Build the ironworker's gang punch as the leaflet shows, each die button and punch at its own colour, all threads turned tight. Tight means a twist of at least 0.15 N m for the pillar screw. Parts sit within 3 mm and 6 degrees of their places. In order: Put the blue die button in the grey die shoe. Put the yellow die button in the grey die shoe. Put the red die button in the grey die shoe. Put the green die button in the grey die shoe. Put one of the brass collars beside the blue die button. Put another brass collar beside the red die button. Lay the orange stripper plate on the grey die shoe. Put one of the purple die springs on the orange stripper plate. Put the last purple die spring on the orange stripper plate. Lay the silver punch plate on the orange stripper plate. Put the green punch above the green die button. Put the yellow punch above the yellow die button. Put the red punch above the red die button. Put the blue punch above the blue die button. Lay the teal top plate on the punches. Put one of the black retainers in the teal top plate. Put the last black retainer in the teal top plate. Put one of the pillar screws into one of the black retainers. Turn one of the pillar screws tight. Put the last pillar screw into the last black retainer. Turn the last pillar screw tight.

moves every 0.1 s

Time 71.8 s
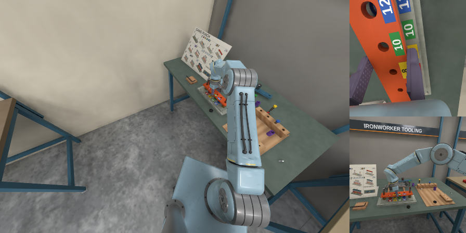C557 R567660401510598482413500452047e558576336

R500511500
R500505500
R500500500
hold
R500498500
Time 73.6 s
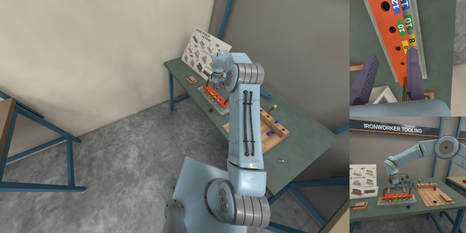C557 R567643400510598482412500452041e557567332

R523467479499506500500
R531486472499508500500
R535502468499509500500
R538509466499510499500e515482485
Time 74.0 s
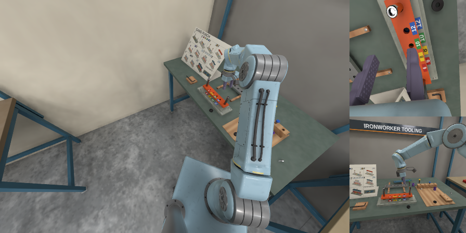C557 R578635391508598480408500460041e563555324

R537510466499510499500e514485486
R536511466499510500500e516488487
R538511466499510500500
R538511465499509500500
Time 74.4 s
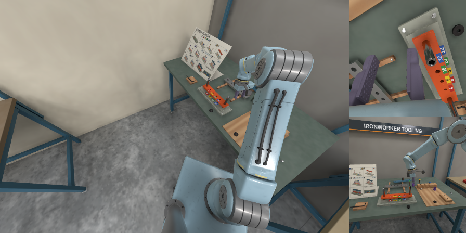C557 R596640374505597478403500477041e570550319

R537510466500509500500
R536510467500510500500
R537511466499510500500
R537511466499509500500
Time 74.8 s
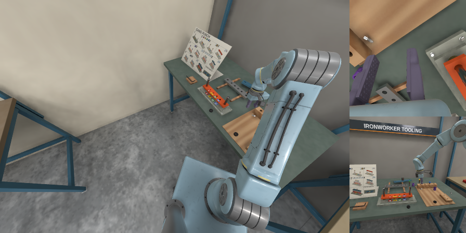C557 R613645359502597477400500491041e579548314

R537511466499509499500
R537510466499510499500
R537511466499510500500
R537511466499509500500
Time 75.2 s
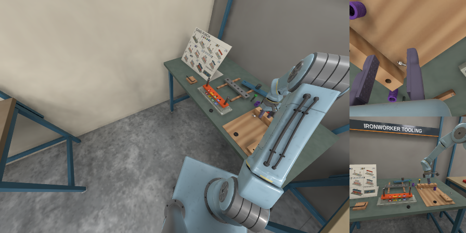C557 R629650344499597475400500506041e589548309

R536511467499509500500
R533513470500509500500
R527515475500507500500
R516515485499504500500
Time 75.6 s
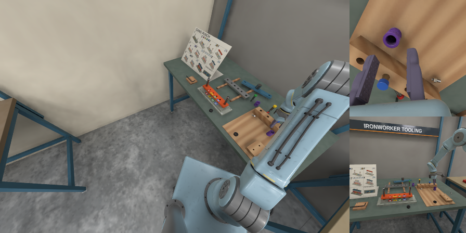C557 R643656331495597475402500519041e599551306

R507514495
R501509500
hold
hold
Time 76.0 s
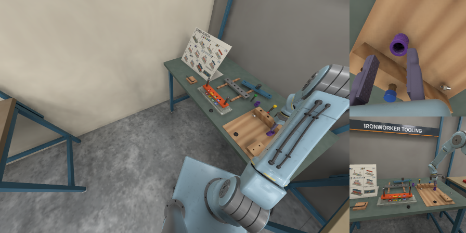C557 R645660329495597474402500520041e601554307

hold
hold
hold
R500506500
R499512499
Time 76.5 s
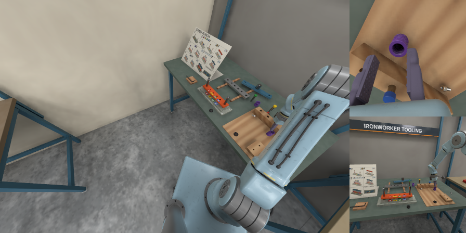C557 R645662329495597474402500520041e602555307

R499516499
R500517500
R501515500
R502511500
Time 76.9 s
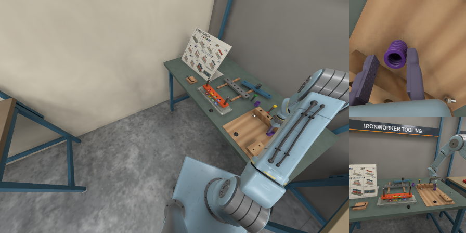C557 R645668329495596474402500520041e604559309

R501505500
R500502500
hold
R500500500500500500460
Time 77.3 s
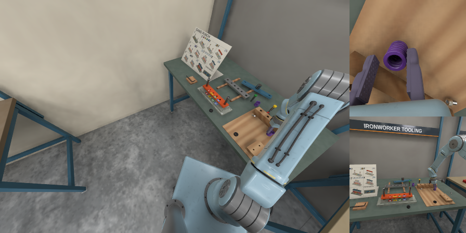C557 R645669329495597474402500520041e604560309

hold
hold
hold
hold
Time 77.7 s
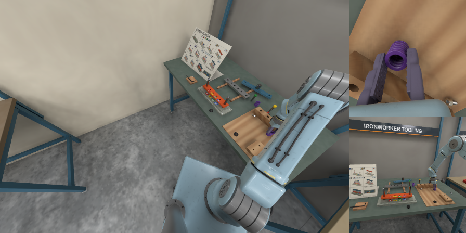C557 R645669329495597474402500520027e604560309

hold
hold
hold
R500494500
R499488501
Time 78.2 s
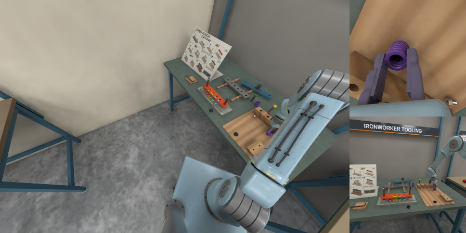C557 R645668329495597474402500520026e604559309

R491481508
R481476516
R471476524
R465478529
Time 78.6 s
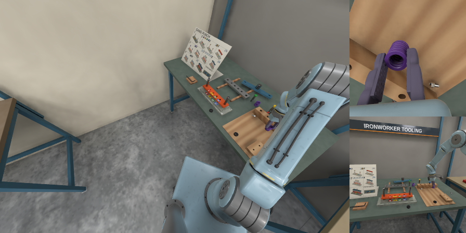C557 R638659335495597475402500520026e597553309

R462480532
R462480532
R461479532
R461479532
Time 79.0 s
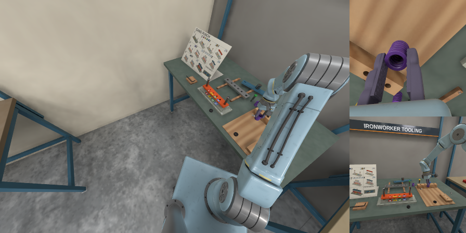C557 R621650349495597474402500520026e585549312

R462480532
R462480532
R462480531
R461480532500500501500
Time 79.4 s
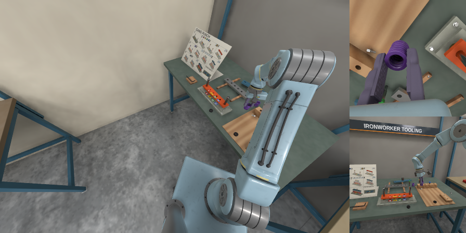C557 R604641363495597474402500520026e575548315

R462480532
R464481531e478506511
R464483530
R467489527
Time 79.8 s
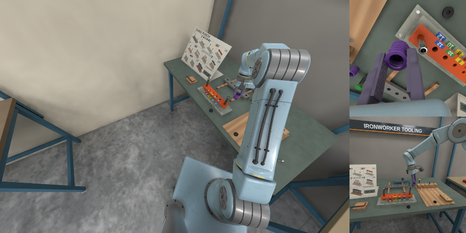C557 R587632377494596474402500520026e566550320

R479500517
R492509507
R499508502
R501503500
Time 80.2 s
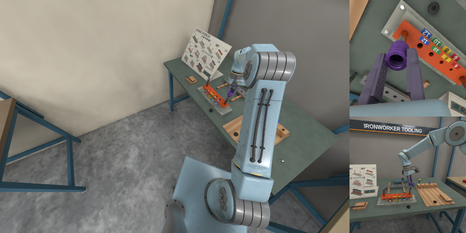C557 R581634381494596474402499520026e563553323

hold
hold
R500505500
R500509500499500499500
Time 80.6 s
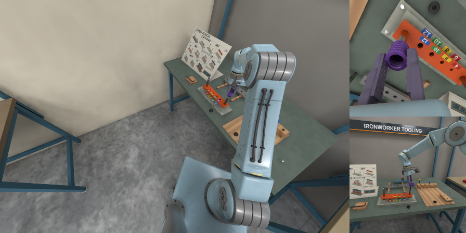C557 R582634381494596474402499520026e564553323

R501510500
R501510500
R500513500
R500518500
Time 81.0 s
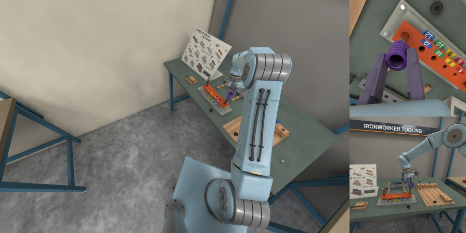C557 R582640381495596473402500520026e564556325

R500524500
R500528500
R500528500
R500524500
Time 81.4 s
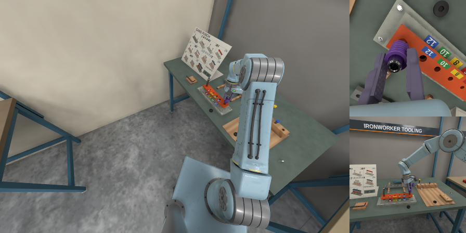C557 R582651381495596473402500520026e564561328

R500516500
R500510500
hold
R500501500
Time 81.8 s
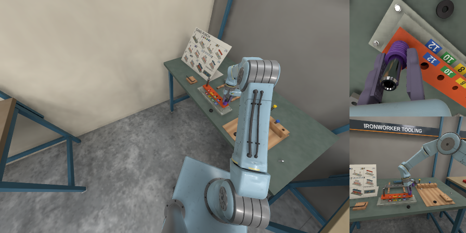C557 R582656382495596473402500520026e565563329

hold
hold
R500501500500500500510
R500501500500500500509
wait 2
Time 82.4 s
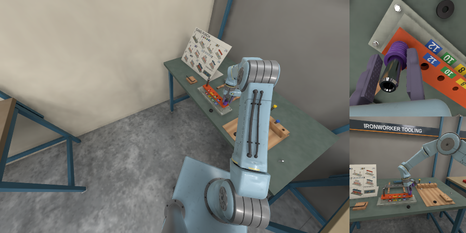C557 R582657381495596473402500520036e565563329

R499496500
R499490501
R499480501
R499468500
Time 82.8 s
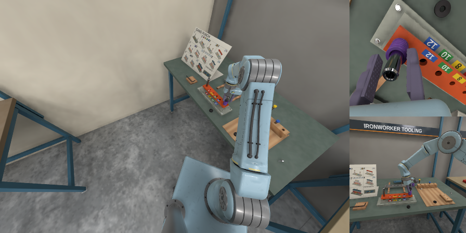C557 R582653382495596473402500520036e564561328

R503464500500504500505
R510468500500512500500
R520482502499522501500
R528498503498531501500
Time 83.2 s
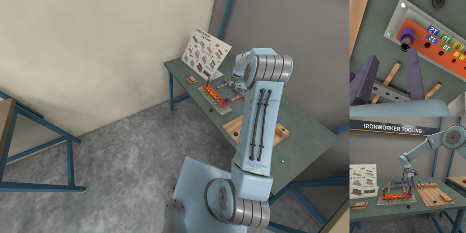C557 R586639382490596475407500538041e567557325

R533509503498536502500
R533512503498537502500
R534512504499537502500
R533512505499537502500
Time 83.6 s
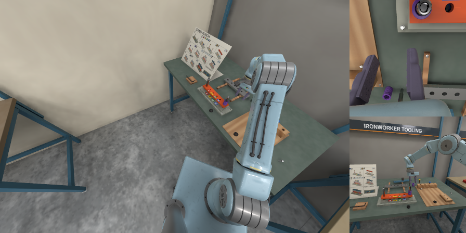C557 R600643384475595482441500581041e577564327

R535511504499538502500
R534511504500537502500
R534511505500537502500
R535511505500537502500
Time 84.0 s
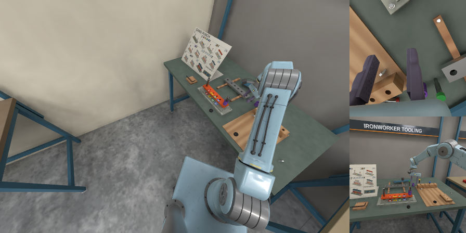C557 R616648386466594498496500600041e586570327

R535511505501537502500
R535511505501538502500
R536511505501538502500
R536511505502537502500e508511501
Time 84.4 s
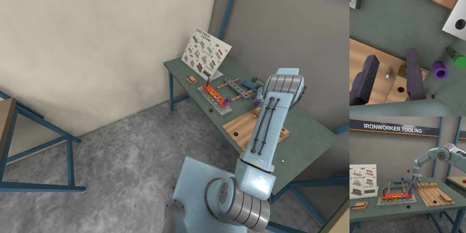C557 R631653388468593519551500586041e593575327

R537510504502537501500
R537511504502538501500
R536510504502536501500
R533510504502534501500
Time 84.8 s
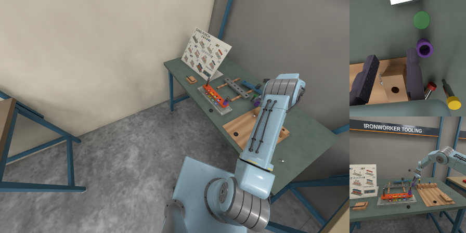C557 R646657390479592535586500550041e596580327

R528508504502528500500
R518506502501518499500
R510503501501510499500
R503501500501504500500
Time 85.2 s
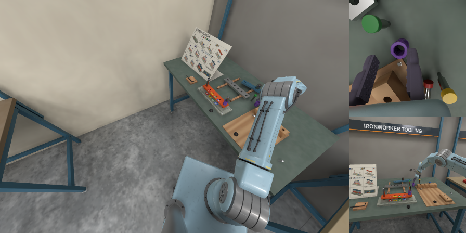C557 R656660391494591542599500515041e597584328

hold
hold
hold
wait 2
R499501501
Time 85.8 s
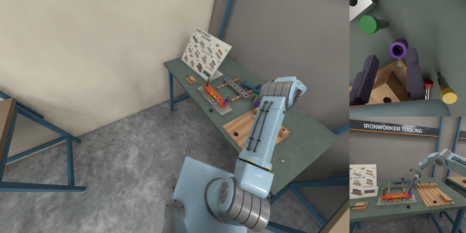C557 R657661391494590542599500514041e597584328

hold
hold
hold
R499506500
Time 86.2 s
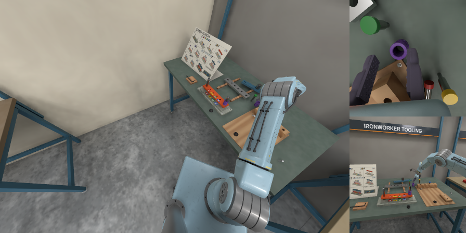C557 R656661391494590542599500515041e597584329

R499512500
R499517500
R499518500
R499515500
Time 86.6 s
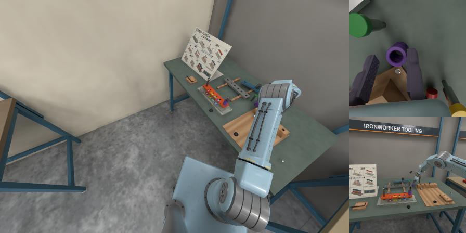C557 R656668391494590542599500514041e597587329

R498511500
R499506500
hold
hold
R500499500500500500460
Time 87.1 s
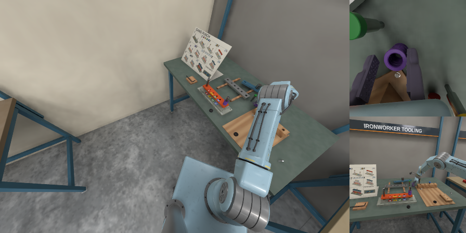C557 R655671391494590542599500514041e597589330

hold
hold
hold
hold
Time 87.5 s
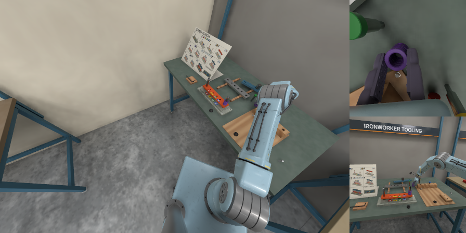C557 R655670391494590542599500514027e597589330

hold
hold
hold
R500495500
R500487500
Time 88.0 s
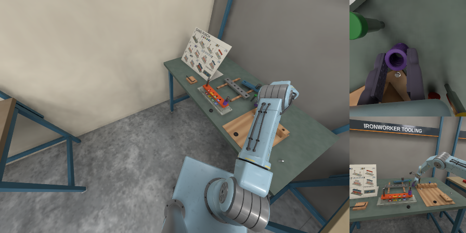C557 R655670391494590542599500514026e597588330

R499475500
R499464500
R498455500
R494453502
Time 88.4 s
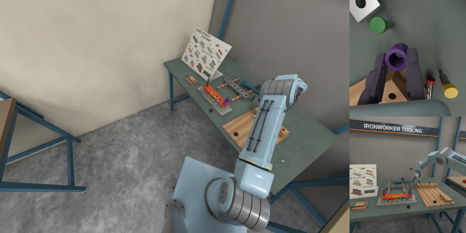C557 R655657391494590542599500514026e595579328

R480460508500499500500
R466471514499498500500
R457482518499498500500e467486507
R455490519500498500500e466490508
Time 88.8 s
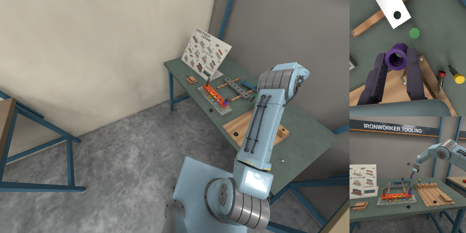C557 R644641396493591542599500516026e584570328

R453493520500497500500
R452492520500497500500
R452492520500497500500
R452492520500497500500
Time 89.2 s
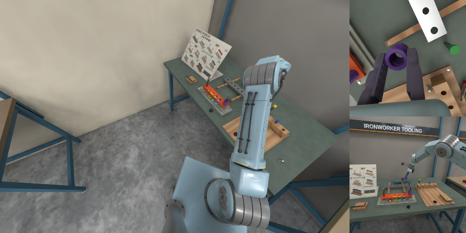C557 R623638404492591541598500520026e570566330

R454493519500498500500
R454493519500498500500
R452492520500497500500
R451492520501497500500
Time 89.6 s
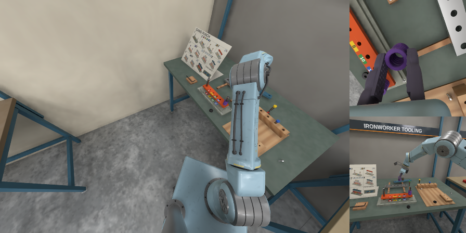C557 R603635413490591541597500524026e557565331

R452493520501497501500
R453493520500497501500
R453493520500498500500
R452493520500498500500
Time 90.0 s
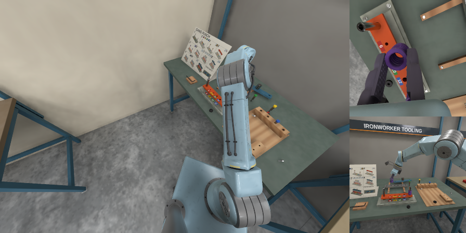C557 R579631422488591541596500528026e547567332

R456496518500497500500e478512505
R464501515
R477508509500499500500
R491511504
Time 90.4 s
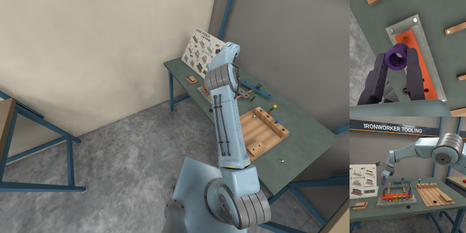C557 R563632429487591540595500531026e539572334

R499508501
hold
hold
hold
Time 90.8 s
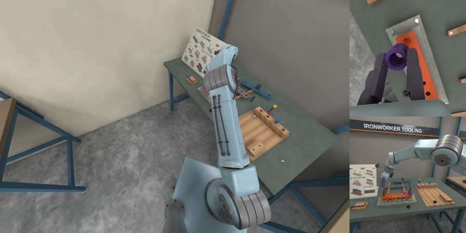C557 R562634429487591540595500531026e539573335

hold
hold
R501505499
R501509499
R501510499
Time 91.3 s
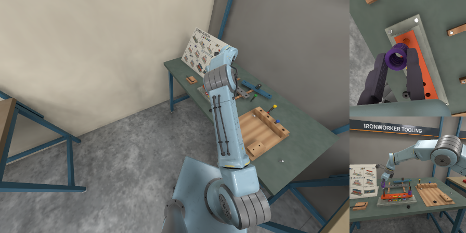C557 R563635429487591540595500531026e539573335

R501510499
R500513499
R500518500
R499524500
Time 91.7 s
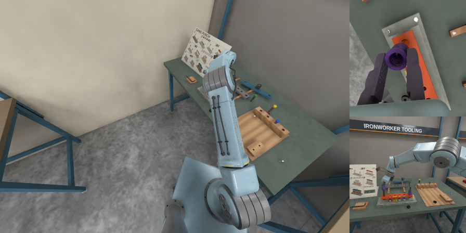C557 R563642429487591540595500531026e538575336

R500529500
R500529500
R500525499
R500516499
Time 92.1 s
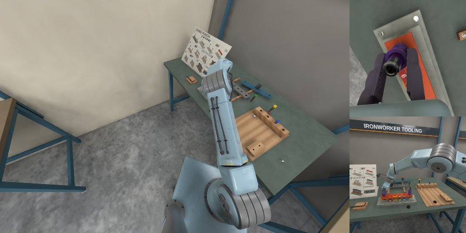C557 R563654428487591540595500531026e538580338

R500509500
R500505500
hold
hold
